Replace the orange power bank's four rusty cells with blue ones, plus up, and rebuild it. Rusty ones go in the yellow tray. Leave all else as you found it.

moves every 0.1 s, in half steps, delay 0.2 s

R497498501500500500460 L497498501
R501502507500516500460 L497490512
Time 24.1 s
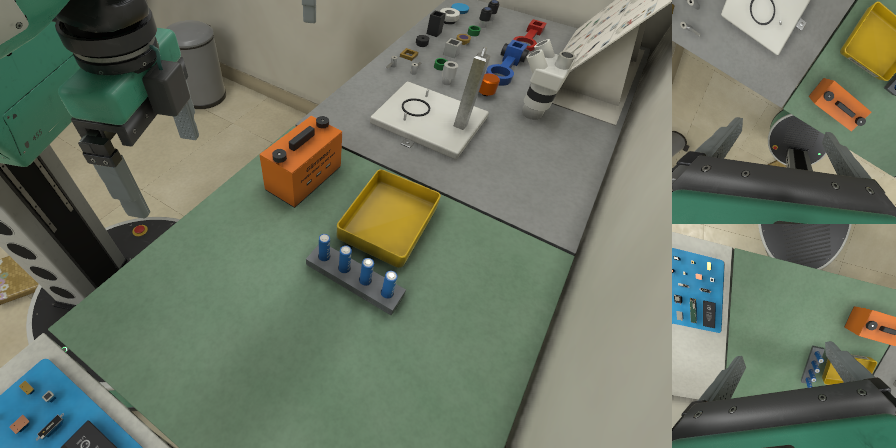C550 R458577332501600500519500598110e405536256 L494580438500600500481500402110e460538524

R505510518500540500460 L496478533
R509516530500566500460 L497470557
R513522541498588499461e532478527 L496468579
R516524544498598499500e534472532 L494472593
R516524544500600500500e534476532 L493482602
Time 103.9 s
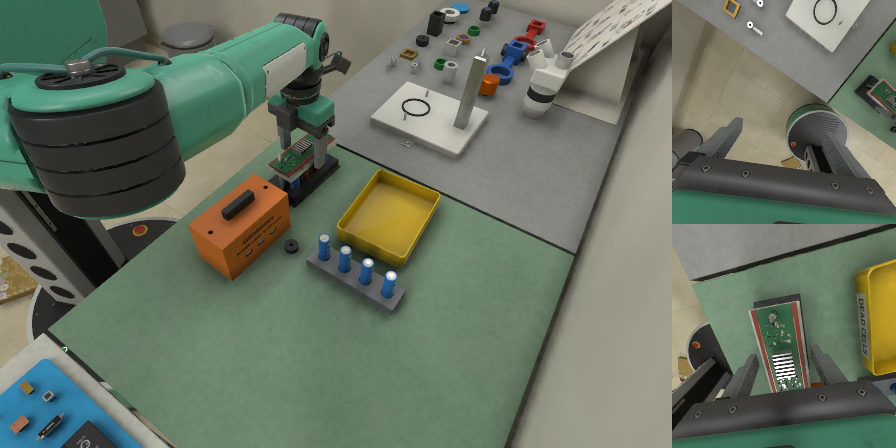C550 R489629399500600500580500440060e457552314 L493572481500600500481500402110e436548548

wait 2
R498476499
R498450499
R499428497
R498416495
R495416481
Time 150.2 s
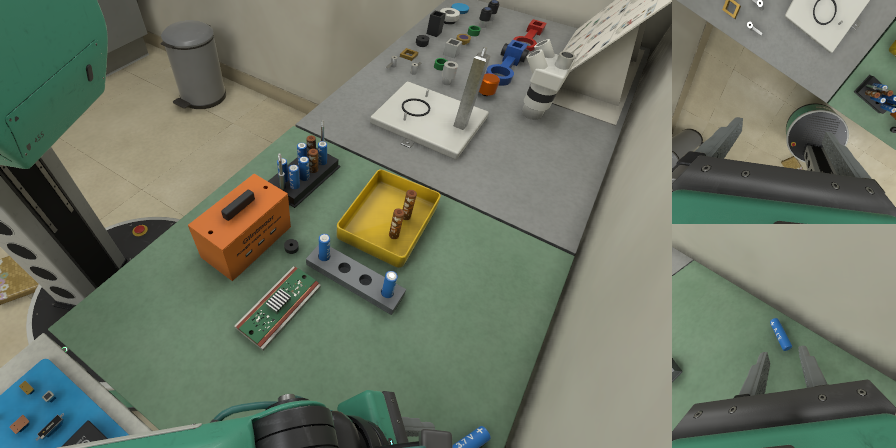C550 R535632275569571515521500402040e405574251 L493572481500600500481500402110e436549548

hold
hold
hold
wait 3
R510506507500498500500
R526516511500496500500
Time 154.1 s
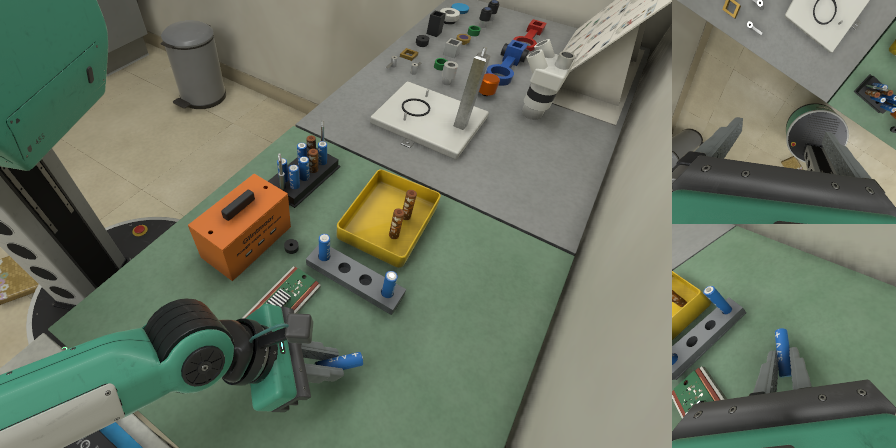C550 R505637303569571517524500403017e390576245 L492572481500600500481500402110e436549548

R498508499
hold
hold
hold
R499498502500500500519
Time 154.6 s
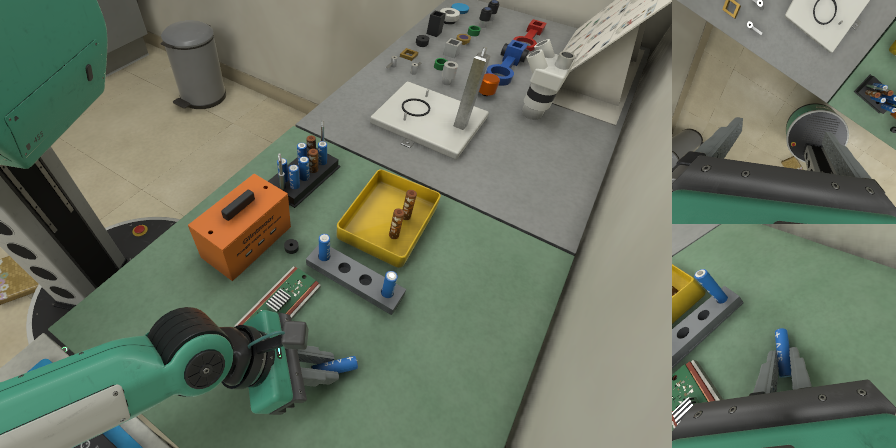C550 R504642303569571517525500403017e390577246 L493572481500600500481500402110e436549548

hold
hold
R498498499
R496494498498500510500
R493488497493500532500
R496484498487500549500
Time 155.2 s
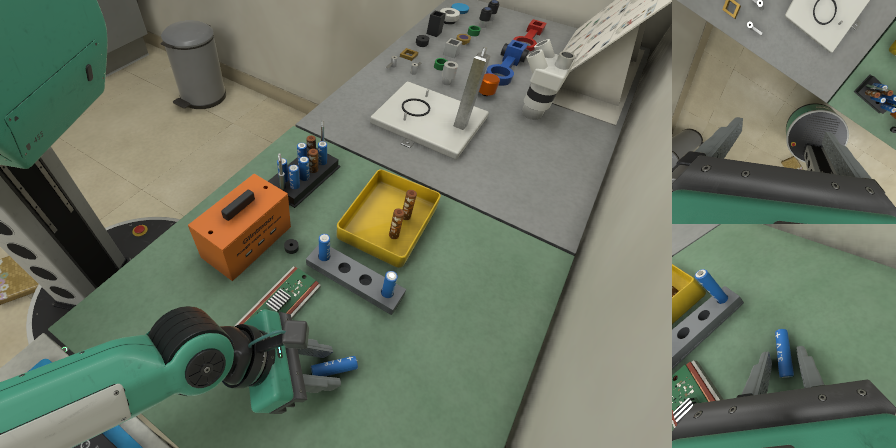C550 R504642303568571517525500403036e390577246 L493572481500600500481500402110e436549548

R504484502484500556500
R509490504485500559500
R515494505485500559500
R519492506485500559500
R521492507483500558500
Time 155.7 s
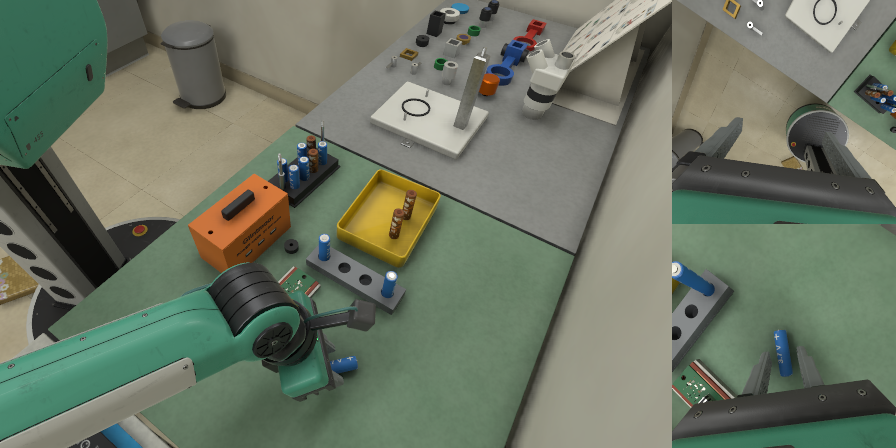C550 R505639303532594508524500403036e407569252 L493572481500600500481500402110e436549548

R522490505483500558500
R522488505483500558500
R520488504485500555500
R518488504487500549500
R511490500489500535500
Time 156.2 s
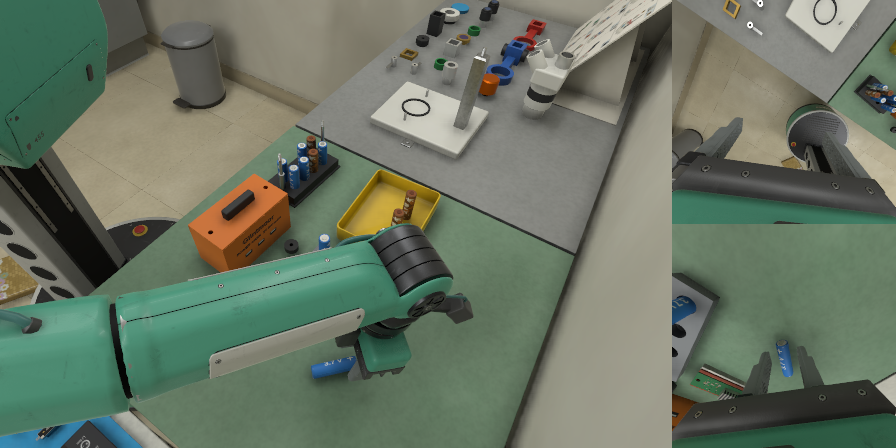C550 R511637305476597494524500403036e437567276 L493572481500600500481500402110e436549548

R503496499
hold
hold
R496500498500500500500
hold
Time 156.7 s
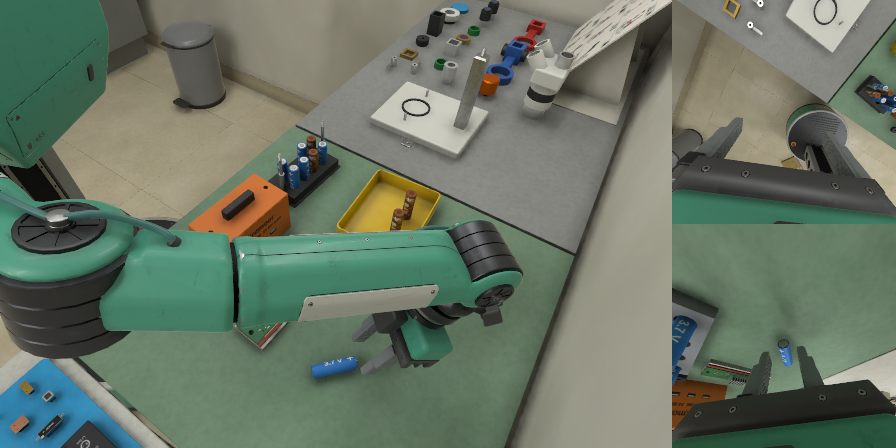C550 R514636306452587488524500403036e450570294 L493572481500600500481500402110e436549548

R492504499
R482512496
R475518493
R476520494
R482518496
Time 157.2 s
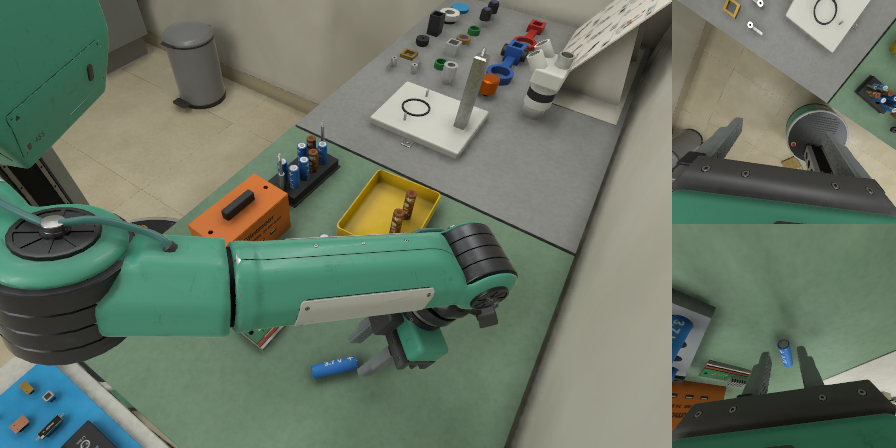C550 R512637306452587488524500403036e449570293 L493572481500600500481500402110e435549548

R485518495
R488514497
hold
hold
R498498499500500500473
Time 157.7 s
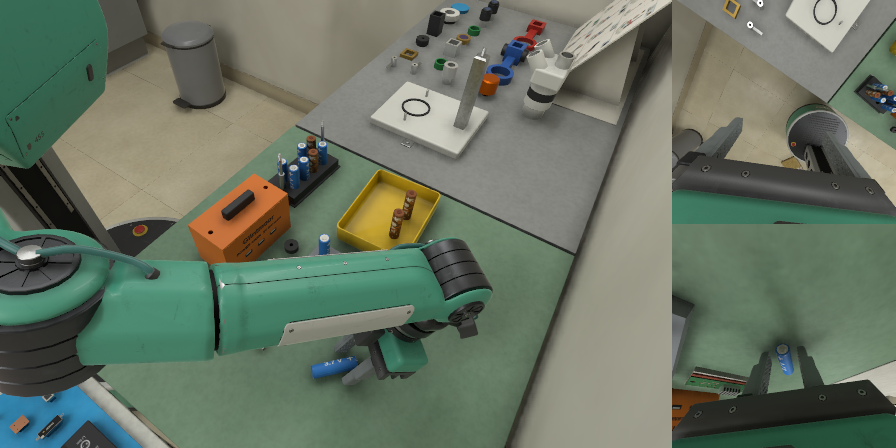C550 R508642305452587488524500403036e446572288 L493572481500600500481500402110e435549548

hold
hold
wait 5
R497500497
hold
hold
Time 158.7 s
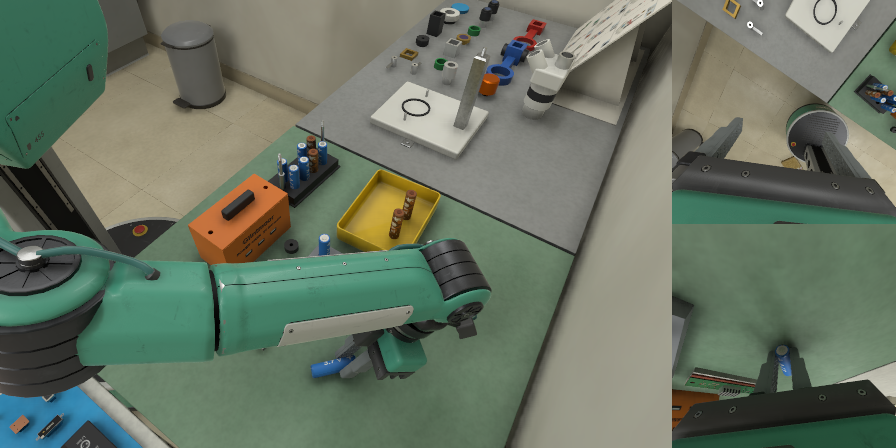C550 R508643305452587488524500403017e446572288 L493572481500600500481500402110e436549548

hold
R498478499502498496500
R499458497502498490500e491468481
R501458498506494481500
R501466498509488474500
R501476498510484472500
